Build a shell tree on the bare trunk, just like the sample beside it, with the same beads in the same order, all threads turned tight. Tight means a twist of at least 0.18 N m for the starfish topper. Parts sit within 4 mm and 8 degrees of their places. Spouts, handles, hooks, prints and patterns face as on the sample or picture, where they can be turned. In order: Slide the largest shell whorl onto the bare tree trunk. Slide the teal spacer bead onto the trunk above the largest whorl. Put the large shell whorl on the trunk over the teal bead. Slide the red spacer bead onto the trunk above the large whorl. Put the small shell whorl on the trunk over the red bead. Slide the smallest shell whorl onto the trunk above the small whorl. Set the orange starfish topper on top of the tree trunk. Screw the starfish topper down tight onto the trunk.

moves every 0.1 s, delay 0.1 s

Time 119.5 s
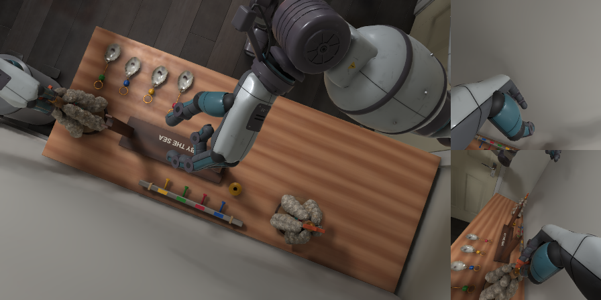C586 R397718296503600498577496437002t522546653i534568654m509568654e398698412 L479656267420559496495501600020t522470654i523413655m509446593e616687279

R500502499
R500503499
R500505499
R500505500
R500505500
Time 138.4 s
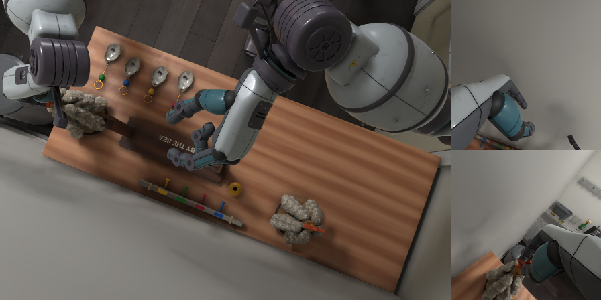C586 R397722296499600499401499510001t520547653i535567654m507570653e397691403 L479656267419559496495501600020t522470654i523413655m509446593e616687279

hold
hold
R500516499501507499500e497484495
R500517499501514499500e494466489
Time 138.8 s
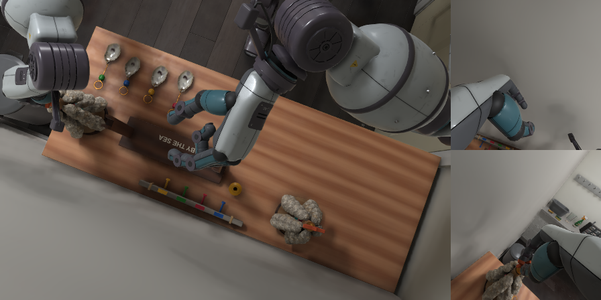C586 R397722296499600499401499514001t520547653i535567654m507570653e396686401 L480656267419559496495501600020t522470654i523413655m509446593e616687279

R499517499501519499500e494458484
R499517499501520499500e497461482
R499517499501521499500e500465480
R499517499501521499500e502469480
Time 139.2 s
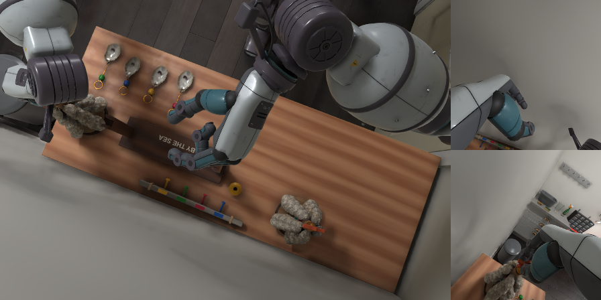C586 R397722296499600499408500539001t520547653i535567654m507570653e394668395 L480656267419559496495501600020t522470654i523413655m509446593e616687279

R499517500501521499500e504473480
R499517500502521499500e505478480
R499517499502521499500e506482481
R499517499501521499500e506486481
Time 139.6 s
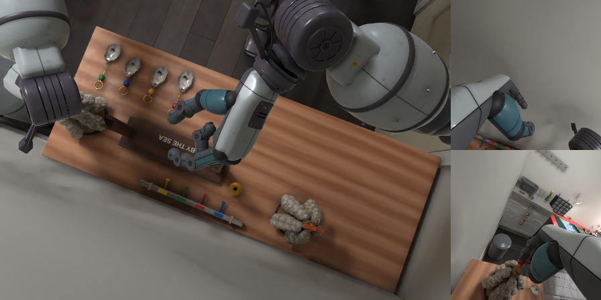C586 R397722296499600500423500564001t520547653i535567654m507570653e396657387 L480656267419559496495501600020t522470654i523413655m509446593e616687279

R499517499501521499500e506488483
R499517500501520499500e506491484
R499517500501514499500e505497489
R499517499
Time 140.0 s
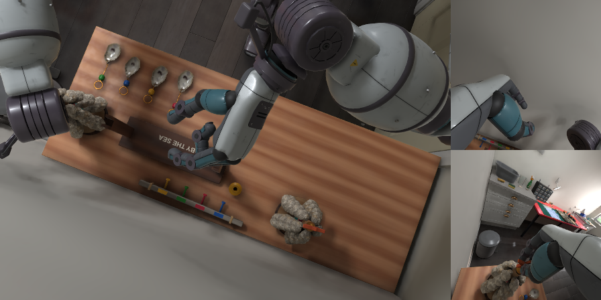C586 R397722296499600499444500583001t520547653i535567654m507570653e398651382 L480656267419559496495501600020t522470654i523413655m509446593e616687279

hold
hold
hold
R499515499t503520492i497491496m500491496
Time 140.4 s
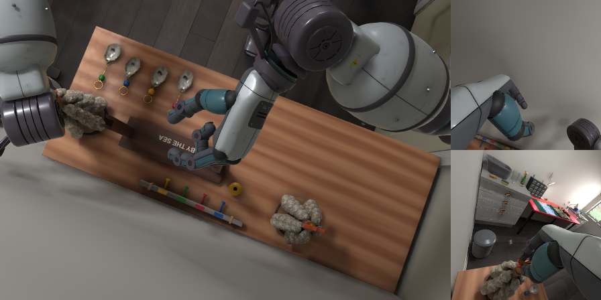C586 R397722296500600499446500584001t520547653i535567654m507570653e398651382 L480656267419559496495501600020t522470654i523413655m509446593e616687279

R499512500501499500500t500502500i500499500m500499500e500497498
R499508500t500499500i501500500m499500500e501491497
R499503499501499499500i500501500m500501500e501489499
R499501499500499499500t500500499i500501500m500501500e501490499
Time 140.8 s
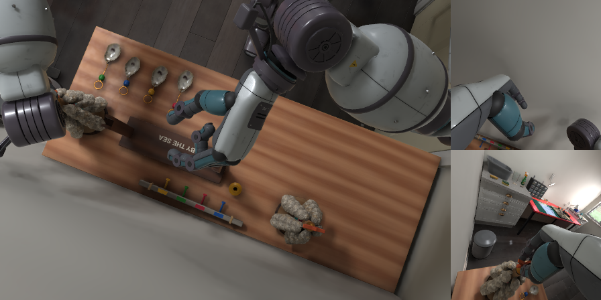C586 R397722296500600500445500584004t520545653i535568654m507571653e399648382 L479656267420559496495501600020t522470654i523413655m509446593e616687279

R499499500t500499500i500501500m500501500e501490499
R500492500t501496500i500504500m500504500e502485499
R500486499500499500500t501492500i501511499m501510500e503479498
R500483500501496500500t501490500i499512500m501511501e503475499
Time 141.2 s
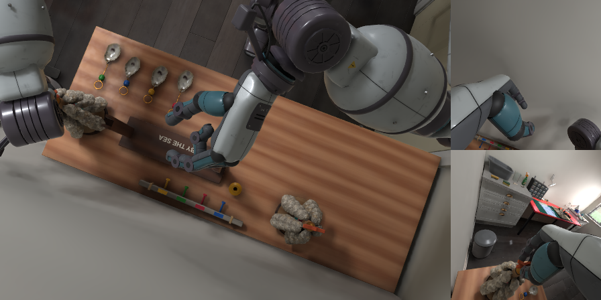C586 R397720295500600500445500583011t520542653i535572654m507574653e399642382 L479655267419559496496501600020t522470654i523413655m509446593e616687279

R501484501501491500500t501499500i499503500m501502501e503474500
R500489500501480500500t501499501i499501501m501501501e499480509
R500495499501470500500m501499500e495488518
R500503501501464500500t500499500m501500500e492496523
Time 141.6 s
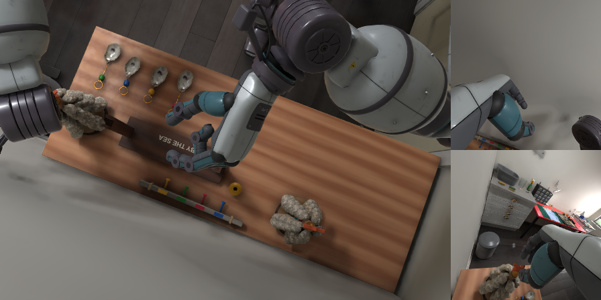C586 R397713295500600501430499571023t521536653i534579655m508580654e399634385 L479655266419559496496501600020t522470654i523413655m509446593e616687279

R500502500500463500500
R500501500499463500500
R501503501500463499500e489500535
R500502500500463499500
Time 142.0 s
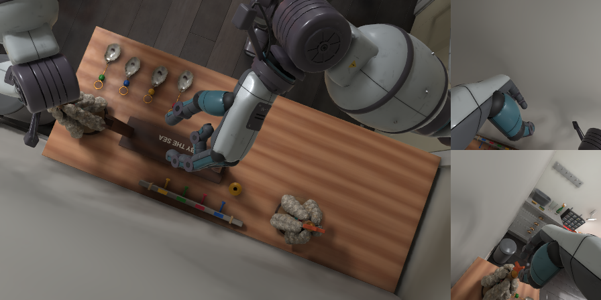C586 R397714296499600501404499527024t521536653i534580655m509580654e395633397 L479656267420559496496501600020t522470654i523413655m509446593e616687279

R500501500499463500500
R500501501499464500500e491505539
R500501501499464499500
R500501500499463499500
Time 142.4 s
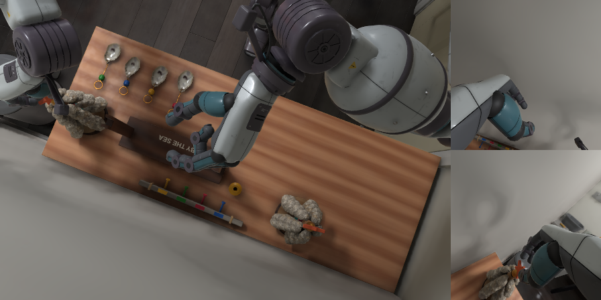C586 R397714295499600502403499476024t521536653i534580655m509580654e391634411 L479656267419559496496501600020t522470654i523413655m509446593e616687279

R500502501499463499500e494510541
R499501501499463500500
R499501500499463499500
R499501500499463499500
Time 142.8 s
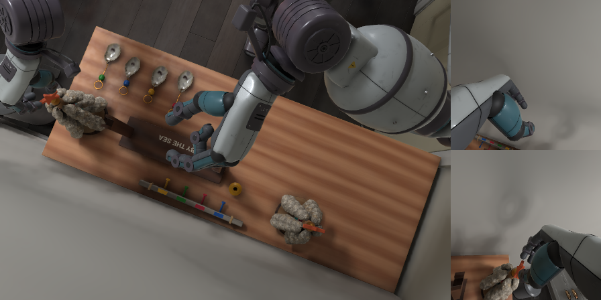C586 R397714295498600501428499431024t521536653i534580655m509580654e389638426 L479656267419559496496501600020t522470654i523413655m509446593e616687279

R499501500499464499500e499508525
R499501500499464499500
R499501500500465499500
R499501500500466499500
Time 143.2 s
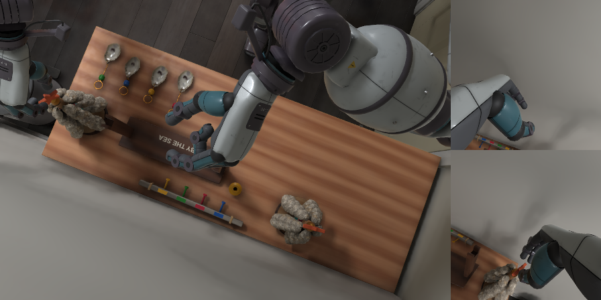C586 R397714295498600500471500404024t521536653i534580655m509580654e389641433 L479656267420559496496501600020t522470654i523413655m509446593e616687279

R499500499499467499500
R499500499499468498500
R499501500500469498500e499511493
R499501500500468499500e499514488
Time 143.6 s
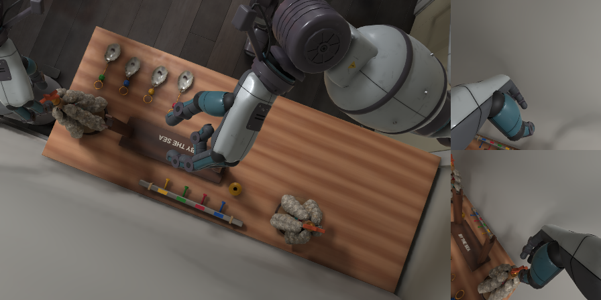C586 R397714295498600499517499401024t521536653i534580655m509580654e388644433 L479656267420559496495501600020t522470654i523413655m509446593e616687279

R499501500501466499500
R500501499501469499500
R500501499500481499500
hold
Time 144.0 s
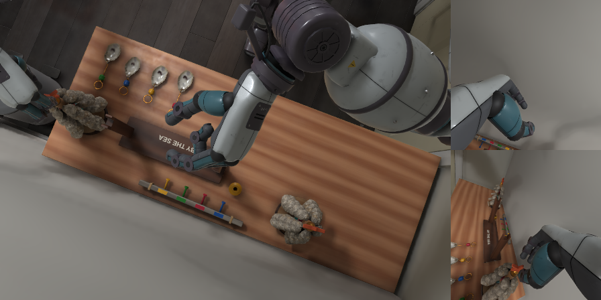C586 R397714295499600499557499418024t521536653i534580655m509580654e388647426 L479656267420559496495501600020t522470654i523413655m509446593e617687279

hold
hold
hold
hold
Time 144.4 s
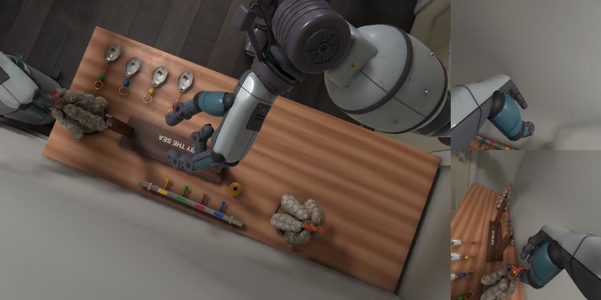C586 R397714295499600498559499419024t521536653i534580655m509580654e388647426 L479656267420559496495501600020t522470654i523413655m509446593e617687279

R500502499
hold
R500501500
hold
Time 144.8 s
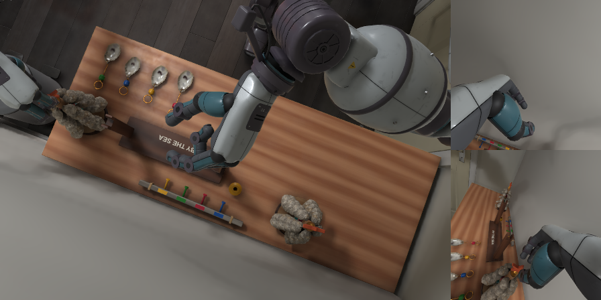C586 R397714295500600499558499419024t521536653i534580655m509580654e388647426 L479656266420559496495500600020t522470654i523413655m509446593e617687279

hold
hold
R500508500501504500500
R500515500502507499500t500501500i500497500m500498500
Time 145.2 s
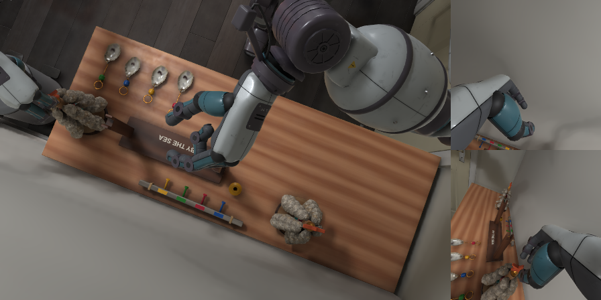C586 R397715295499600499557499418024t521536653i534580655m509580654e388647426 L479656267420559496495501600020t522470654i523413655m509446593e617687279

R500519501502506499500t500505500i500494500m500495500
R500517501m500495500
R500511500t500504500i499494500m500495500
Rt500504500i499494500m500495500
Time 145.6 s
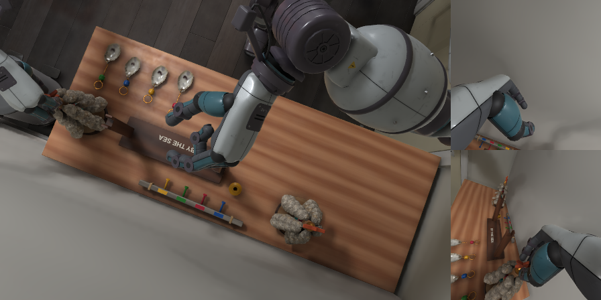C586 R397722295500600501552500415013t521541653i534574655m509575654e388649426 L479656266420559496495500600020t522470654i523413655m509446593e617687279

R500501500t500504500i500494500m500495500
Rt500504500i500494500m500495500
Rt500504500i500495500m500500499
Rt501506498i499496498m499497498
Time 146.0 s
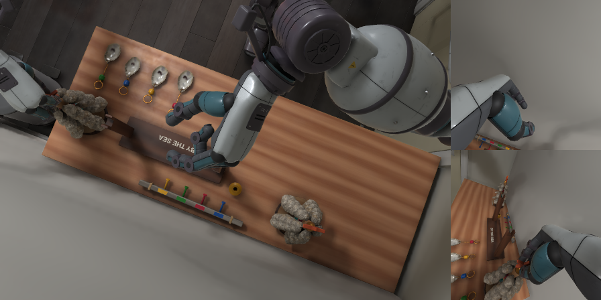C586 R397722295500600501553500415005t521544654i534568656m509571655e388649426 L479656266420559496495500600020t522470654i523413655m509446593e617687279

Rt502519493i498490495m499490495
Rt504531486i496484492m498484492
Rt504534485i496482492m498483492
Ri496482492m499483492
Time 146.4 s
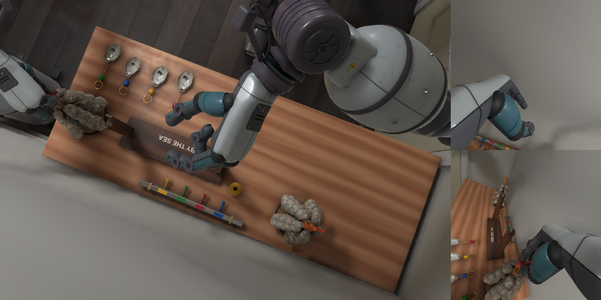C586 R397722295500600501553500415002t521546652i534567655m507570654e388649426 L479656266420559496495500600020t522470654i523413655m509446593e617687279

hold
R499501500500504500500t505533485
R500503500500512500500
R500504501500518500500
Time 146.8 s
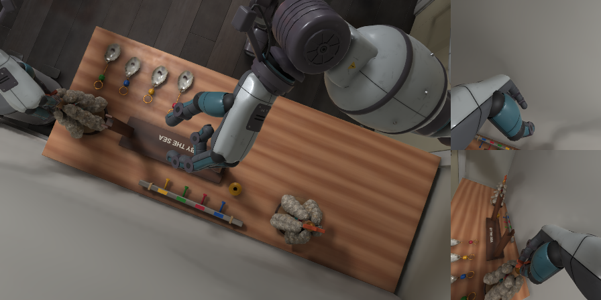C586 R397722295500600500547500411001t522546652i535567654m510570654e388649427 L479656266420559496496500600020t522470654i523413655m509446593e617687279

R500506501500520500500e500494512
R500508500500521500500e500495509
R500510500500521500500
R500512500500521500500
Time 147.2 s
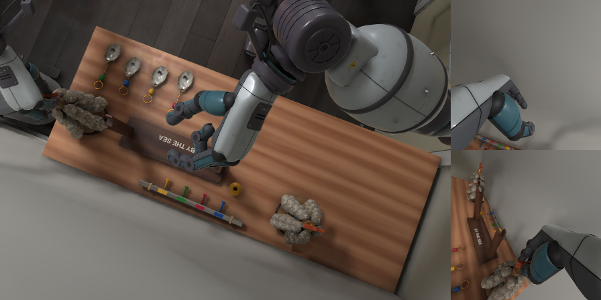C586 R397722295500600500519500402001t522546652i535566654m510570654e388647431 L479656267419559496496501600020t522470654i523413655m509446593e616687279

R500514500501521500500
R500515500501522500500
R500515500501524500500
R499515500501525500500
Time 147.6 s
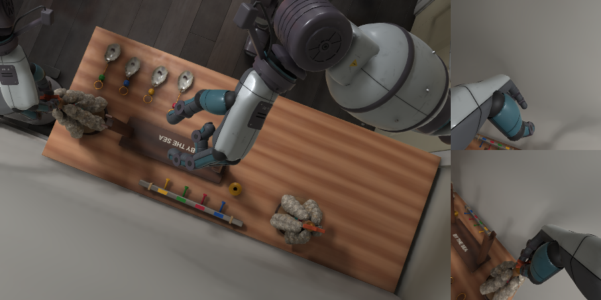C586 R397722295500600499489500401001t521546652i535566654m510570653e388647433 L479656267419559496496501600020t522470654i523413655m509446593e617687279

R499514500501526500500e500499493
R499514500501526500500e500498490
R499514499501526500500e500499488
R500514499501526500500e500500484
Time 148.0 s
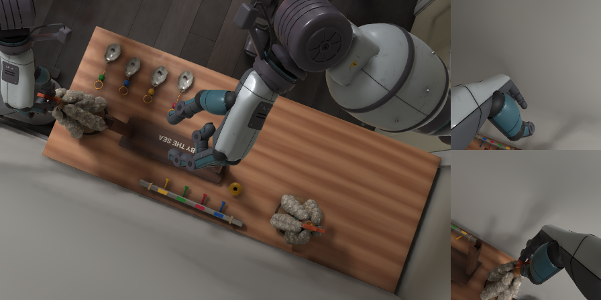C586 R396723295501600499454500411001t521546652i535566654m510569653e388646431 L480656267419559496495501600020t522470654i523413655m509446593e616687279

R499514499501527500500e500500482
R499514499501527500500e500500480
R499514499501527500500e501499476
R499514499501526500500e502498473
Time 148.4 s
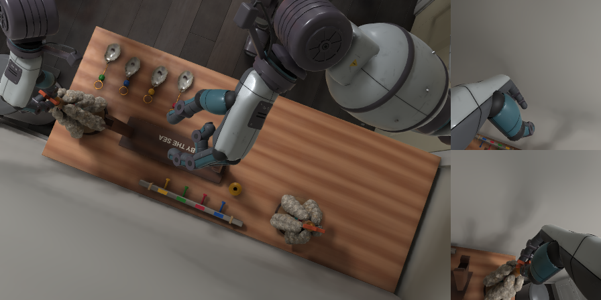C586 R396723296501600499425500434001t521546652i535566654m510569653e388645424 L480656267419559496495501600020t522470654i523413655m509446593e616688279

R499514499501526500500
R499514499502526500500
R499514499502527500500
R499514498501521500500
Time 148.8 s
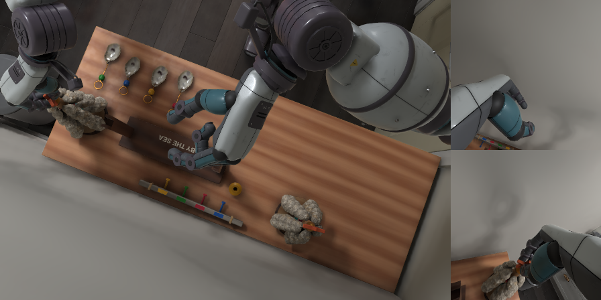C586 R396723296500600499407500464001t521546652i535566654m510569653e389644415 L480656267419559496495501600020t522470654i523413655m509446593e616687279

R499514499501511500500
hold
hold
hold
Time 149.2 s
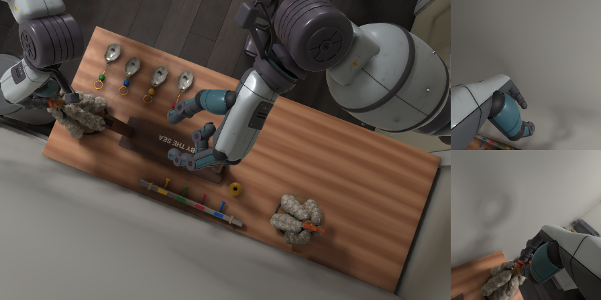C586 R396723296500600499404500474001t521546652i535566654m510569653e390644412 L480656267419559496495501600020t522470654i523413655m509446593e616687279

R499516498501508499500e502500487
R499518498501516499500e503500480
R498519499501521499500e504502476
R498519499501521499500
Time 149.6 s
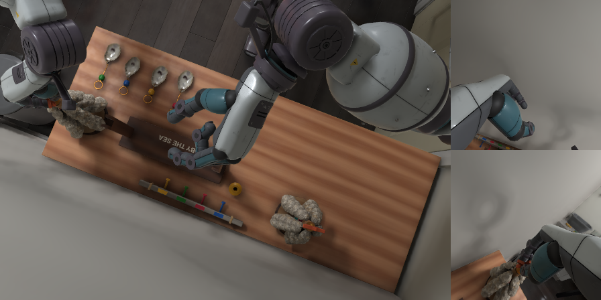C586 R396723296500600498400500491001t521546652i535566654m510569653e391643407 L480656267419559496495501600020t522470654i523413655m509446593e616687279

R498519499502521500500
R498519499502521500500
R498518498502521499500
R498518498501521499500e506505477
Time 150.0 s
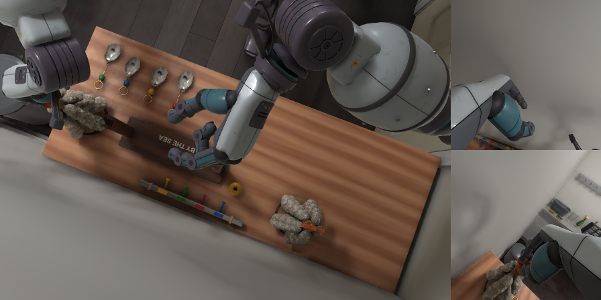C586 R397723296500600499402500520001t521546652i535566654m510569653e393643399 L480656267419559496495501600020t522470654i523413655m509446593e616687279

R498518499501523499500e507505476
R498518499501525500500e507506476
R498518499502526500500e507510476
R498518499502526499500e507510476
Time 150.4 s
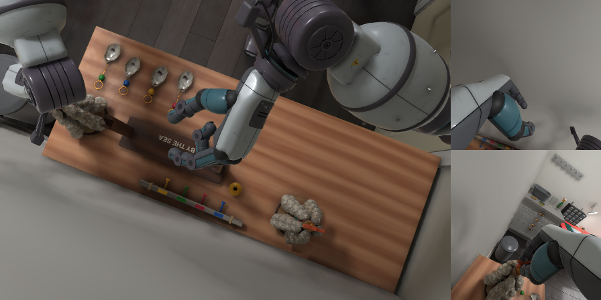C586 R397723296500600498414500551001t521546652i535566654m510569653e395644391 L480656267419559496495501600020t522470654i523413655m509446593e616687279

R498519498501527499500e507511479
R498519499501527499500e508504478
R498519499501526499500e510495477
R498519499502524499500e510491479
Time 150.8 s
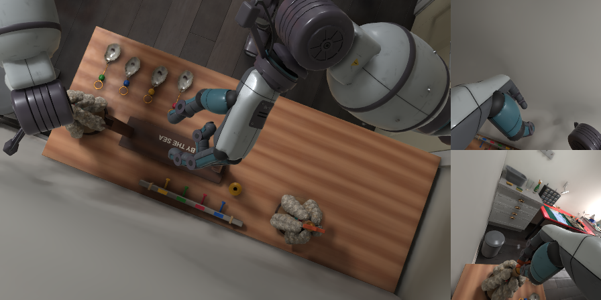C586 R397723296500600498438501578001t521546652i535566654m510569653e398643383 L480656267419559496495501600020t522470654i523413655m509446593e616687279

R497518499501516500500e507495485
R497518499501507500500e504500490
R497518499e501505496
hold
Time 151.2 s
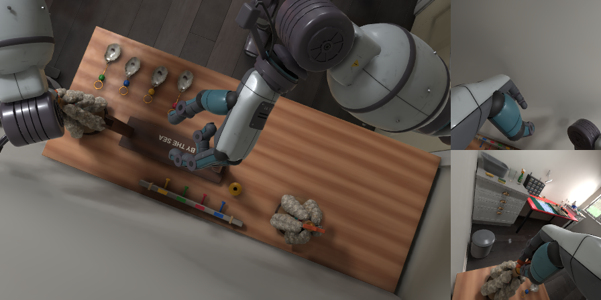C586 R397723296499600499450501586001t521546652i535566654m510569653e400640380 L480656267419559496495501600020t522470654i523413655m509446593e616687279

hold
R497516499t502518494i497492497m498492497
R497514499501499499500t500501500i500499500m500499500
R497509499t500499500i500501500m501500500
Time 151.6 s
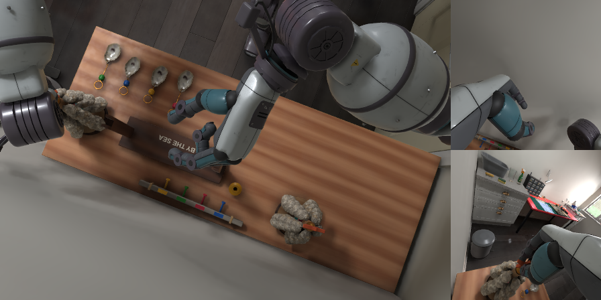C586 R397723296500600499449501586003t521545652i534566654m509570653e400640380 L480656267419559496495501600020t522470654i523413655m509446593e616687279

R498504499501499499500m501501500
R498502499t501500500i500501500
R498499499500499500500t501500500i500502500m500502500
R499493499t501496500i501506500m500505500e502488500
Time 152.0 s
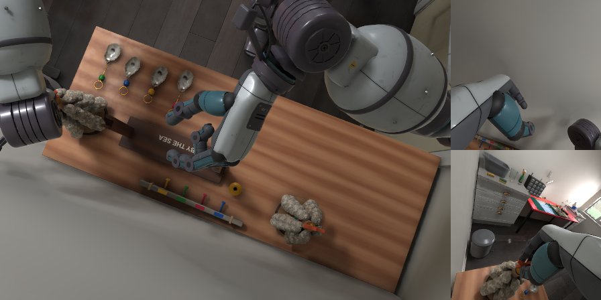C586 R396722296500600499448501586006t520543653i534568654m510571653e400640381 L479656266420559496495501600020t522470654i523413655m509446593e616687279

R500487499500499500500t501491500i501514500m499509500e504480498
R500481499501496500500t501489500i500513500m499510501e504479499
R501482500502491499500t500499500i499503500m499501501
R500488500502481499500t500501501i499500501m500500501
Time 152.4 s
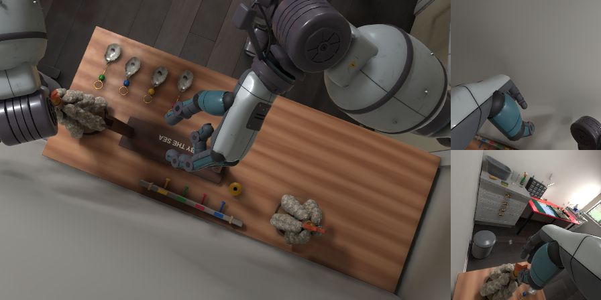C586 R396715296500600500443500582026t521534653i535581654m509580654e401632381 L479656267419559496496501600020t522470654i523413655m509446593e616687279

R500497500501472500500i499499500
R500502500500466500500m500501500e493493521
R500502500500465500500
R500500500500465500500
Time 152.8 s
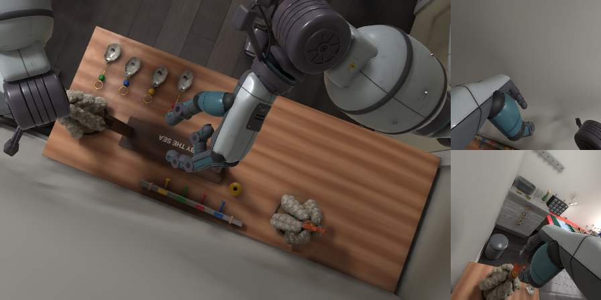C586 R396714296500600501414500551023t521536654i534579654m509580654e398630389 L479655267419559496496501600020t522470654i523413655m509446593e616687279

R501502501500465500500e490500530
R500502500499465500500
R500502500499465500500e490501536
R500502500499465500500
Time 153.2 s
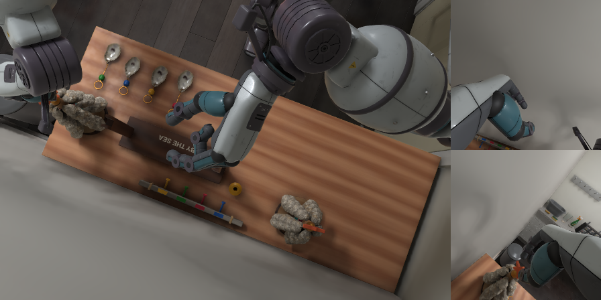C586 R396714296499600502400499504023t521536654i534579654m509580654e394630401 L479656266419559496496501600020t522470654i523413655m509446593e616687279

R500501500499465499500
R500501500500465499500e489520542
R499501500499466499500
R499502501499466499500
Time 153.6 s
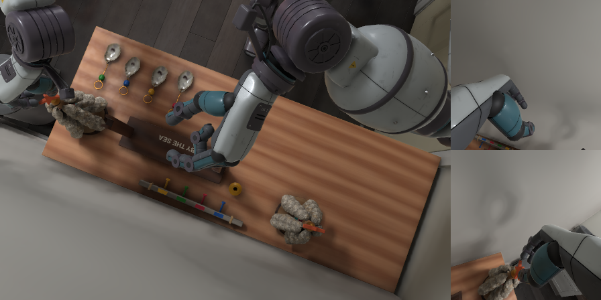C586 R396714295499600502410500456023t521536654i534579654m509580654e390635416 L479656267420559496496501600020t522470654i523413655m509446593e616687279

R499501500499465499500e496510536
R500501500499465499500
R500500500499465499500
R500502501499465499500
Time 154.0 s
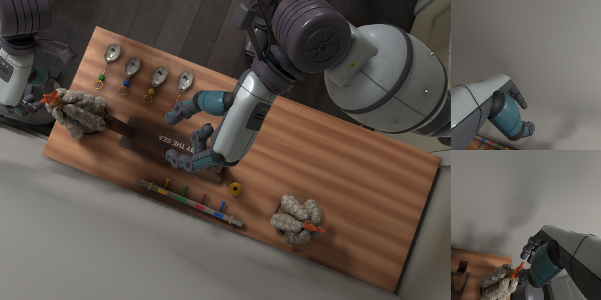C586 R396714296498600502441500419023t521536654i534579654m509580654e389639428 L479656267419559496495501600020t522470654i523413655m509446593e616687279

R499501500499465499500e499507521
R498500499499466499500
R499500499499467499500
R499498499499468499500
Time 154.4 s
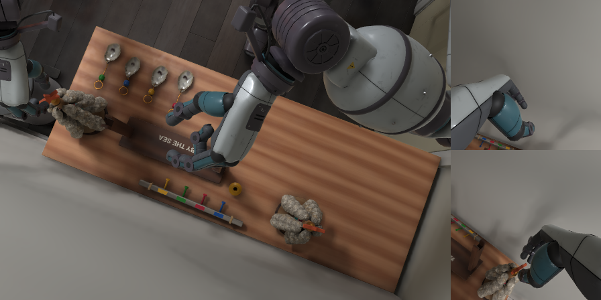C586 R396714295498600500486500401023t521536654i534579654m509580654e388642434 L479656266420559496495501600020t522470654i523413655m509446593e616688279

R499500499500468499500
R499501500500468499500
R499501499500467498500
R499501499501466498500
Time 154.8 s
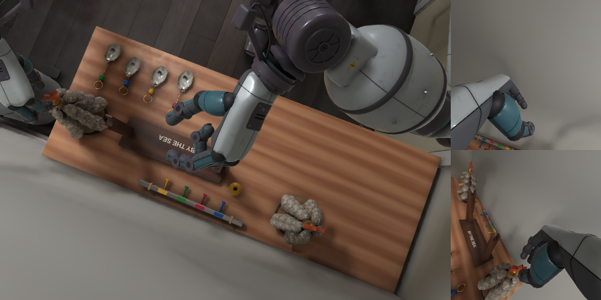C586 R396714296498600499531500405023t521536654i534579654m509580654e388644432 L479656267420559496495501600020t522470654i523413655m509446593e616688279

R500501499501465499500
R500500499500474499500
hold
hold
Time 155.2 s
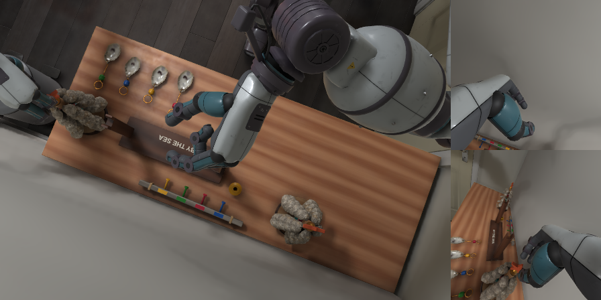C586 R396714295499600498562499421023t521536654i534579654m509580654e388646425 L479656266420559496495500600020t522470654i523413655m509446593e616688279

hold
hold
hold
R502509499501507499500
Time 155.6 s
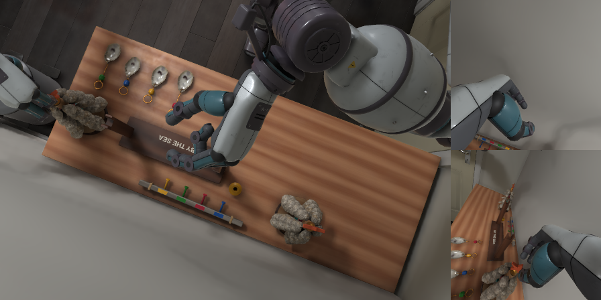C586 R396714295499600499561499421023t521536654i534579654m509580654e388646425 L479656267420559496495501600020t522470654i523413655m509446593e616688279

R503516500502512499500t500503499m500498500
R502519501502511500500t500507499i500496500m500495500
R501516500501506500500t500506500
R500511500i500496500m500495500
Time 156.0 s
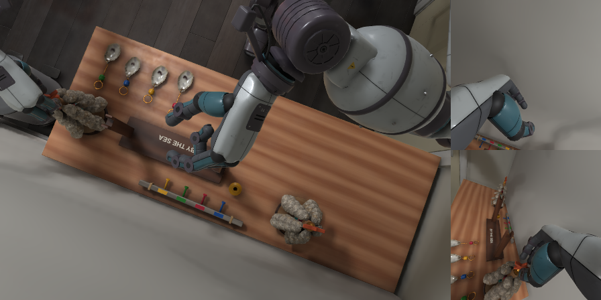C586 R397720295500600501551501414014t521541653i534577654m509576654e388647426 L479656267420559496495501600020t522470654i523413655m509446593e616688279

R500506500t500503500i500496500m500495500
Rt500505500i500496500m500495500
Rt500505500i500496500m500495500
Rt500499500i500496500m499500500
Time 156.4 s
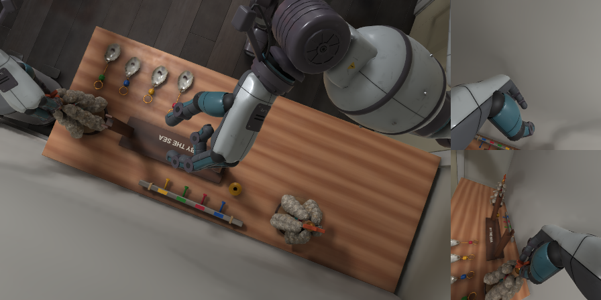C586 R397722295500600501550501414007t521544654i534572654m510571655e388647426 L479656266420559496495501600020t522470654i523413655m509446593e616688279

Ri500496500
Ri500496500m500500499
R500501500i500495500
Rt501509498i499498499m500496498
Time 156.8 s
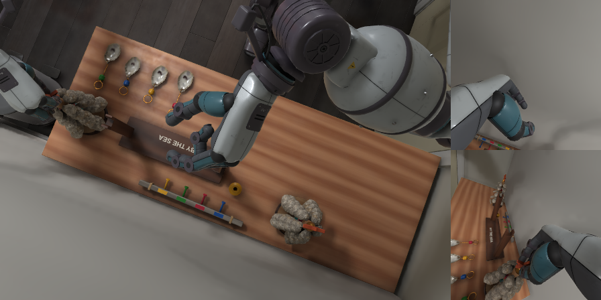C586 R397722295500600501550501414006t521543653i534568655m509571655e388647426 L479656266420559496495500600020t522470654i523413655m509446593e616688279

Rt502523492i498492496m499490495
Rt504534486i496486493m498485493
Rt505535484i496483492m498483492
hold
R500499499t505531486i498484493m500486493
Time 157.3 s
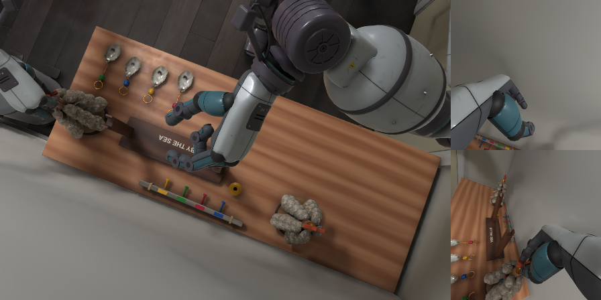C586 R397722295500600501550501414002t521546653i532568654m507569654e388647426 L479656267420559496495501600020t522470654i523413655m509446593e616688279

Rt504525490i499487494m501489494
Rt503524491i498488495m500490495
hold
hold
